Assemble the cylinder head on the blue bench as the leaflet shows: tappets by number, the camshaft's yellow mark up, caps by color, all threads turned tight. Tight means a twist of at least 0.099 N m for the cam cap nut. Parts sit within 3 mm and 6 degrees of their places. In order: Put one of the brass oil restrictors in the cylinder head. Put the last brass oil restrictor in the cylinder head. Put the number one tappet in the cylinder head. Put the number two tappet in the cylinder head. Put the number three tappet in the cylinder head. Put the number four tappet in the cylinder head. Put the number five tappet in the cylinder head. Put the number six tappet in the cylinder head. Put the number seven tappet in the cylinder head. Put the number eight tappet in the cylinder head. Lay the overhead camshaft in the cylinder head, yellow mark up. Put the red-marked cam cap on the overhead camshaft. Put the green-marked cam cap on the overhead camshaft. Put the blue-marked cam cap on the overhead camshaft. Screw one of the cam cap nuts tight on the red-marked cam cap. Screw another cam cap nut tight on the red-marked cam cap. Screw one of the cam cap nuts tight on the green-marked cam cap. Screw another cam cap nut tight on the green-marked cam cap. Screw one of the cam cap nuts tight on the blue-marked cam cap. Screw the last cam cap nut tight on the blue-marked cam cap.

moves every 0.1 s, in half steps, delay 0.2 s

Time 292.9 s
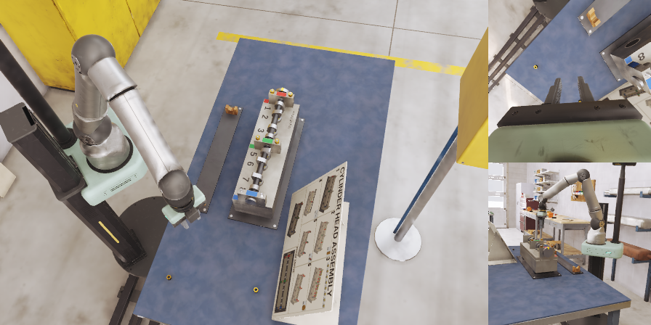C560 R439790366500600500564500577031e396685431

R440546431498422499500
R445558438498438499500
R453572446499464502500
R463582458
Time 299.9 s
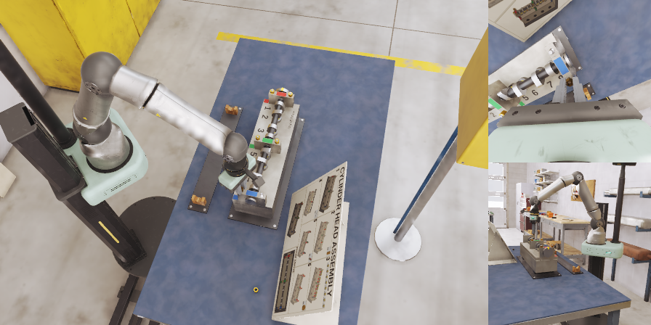C560 R477795397501600498437500422012e403690424

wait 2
R500504500500550500500
R500504500501600498500
R500504500500616500500
R500504500500618500500
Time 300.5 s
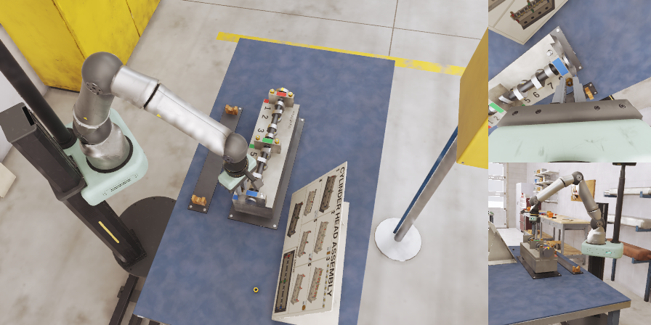C560 R477795397501600498426500433012e403690424

R500504500500618500500
R500504500500618500500
R500502500500618500500
R500502500500618500500
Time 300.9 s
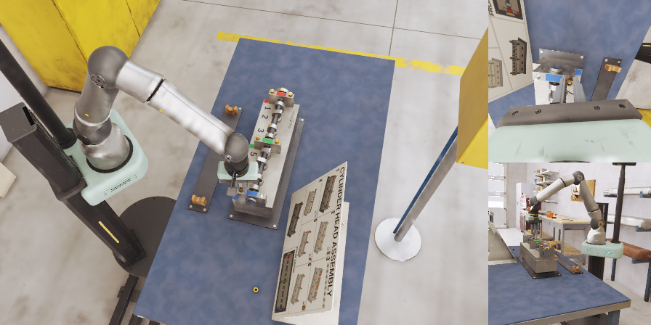C560 R477795397500600498403500526012e407690431

R500502500500618500500
R500502500500618500500
R500502500500618500500
R500502500500618500500
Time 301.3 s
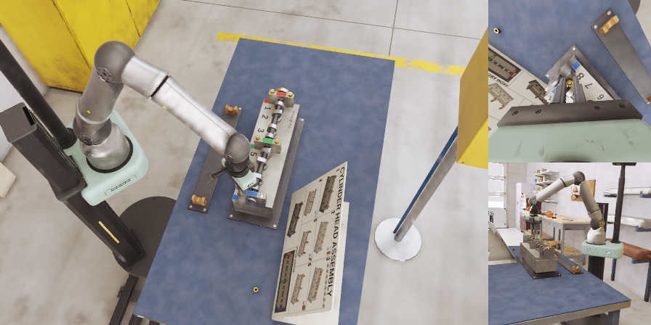C560 R477795397498600499450500587012e409691434

R501502498500618500500
R501502498500618500500
R500502500498618499500e514508531
R500502500498616499500
